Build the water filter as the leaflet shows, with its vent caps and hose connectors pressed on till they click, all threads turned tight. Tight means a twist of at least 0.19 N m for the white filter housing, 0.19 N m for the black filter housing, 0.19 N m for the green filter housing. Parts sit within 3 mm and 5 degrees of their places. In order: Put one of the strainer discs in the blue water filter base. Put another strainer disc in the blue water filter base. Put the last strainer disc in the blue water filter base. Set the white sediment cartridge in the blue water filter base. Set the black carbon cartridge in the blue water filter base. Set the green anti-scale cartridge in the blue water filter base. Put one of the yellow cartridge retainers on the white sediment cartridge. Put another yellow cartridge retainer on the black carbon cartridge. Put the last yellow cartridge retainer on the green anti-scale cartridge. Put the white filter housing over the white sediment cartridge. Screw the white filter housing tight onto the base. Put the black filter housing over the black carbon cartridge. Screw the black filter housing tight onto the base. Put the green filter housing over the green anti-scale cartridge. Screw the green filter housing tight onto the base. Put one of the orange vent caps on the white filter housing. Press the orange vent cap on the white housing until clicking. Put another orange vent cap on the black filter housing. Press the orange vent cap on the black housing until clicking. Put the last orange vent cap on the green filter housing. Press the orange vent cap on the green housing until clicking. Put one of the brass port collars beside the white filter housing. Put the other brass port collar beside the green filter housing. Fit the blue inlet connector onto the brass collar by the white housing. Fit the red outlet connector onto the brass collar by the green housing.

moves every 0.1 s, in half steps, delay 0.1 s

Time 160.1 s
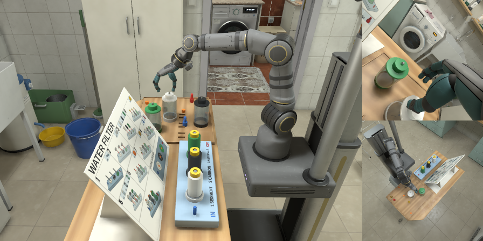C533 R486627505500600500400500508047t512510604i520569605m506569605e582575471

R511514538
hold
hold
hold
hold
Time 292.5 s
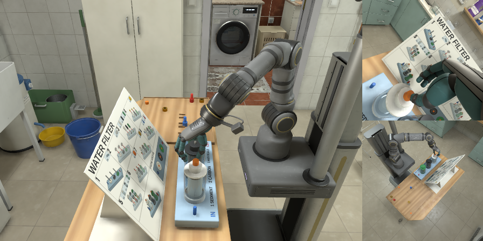C533 R507623393500600500401500485024t513521604i520558605m506558606e582575461

R493510501
R497512503
R499514502
R499516502
R499520502t500499501
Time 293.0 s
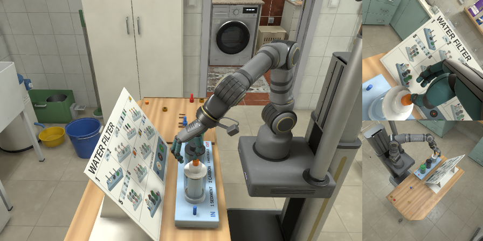C533 R505624393500600500401500485024t513521604i520558605m506558606e581575460

R497524501
hold
Rt500497501
Rt500497501
hold
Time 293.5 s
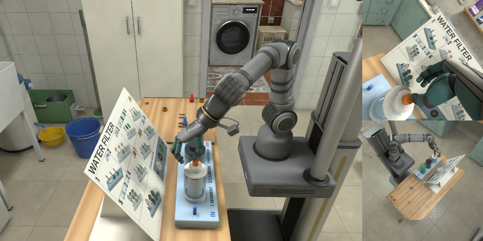C533 R505625393501600499401500485023t513522604i520558605m506558606e580575460

hold
R497510501t500496502
R497496503
R492482512501500503500
R486470526501498503500t500494501i500502500m500502500
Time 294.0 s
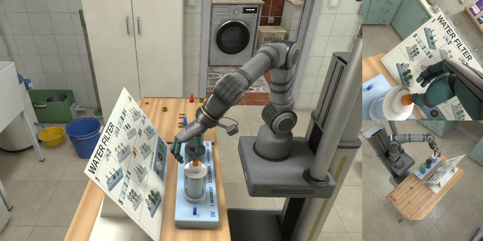C533 R505625393501600500401501485024t513521605i520558605m506558606e580575460

R474464556499496502500t500496500
R464468585499492502500t500499499
R453482613500488500500t500501499
R451492632499484502500t500502499
R452502643500480500500
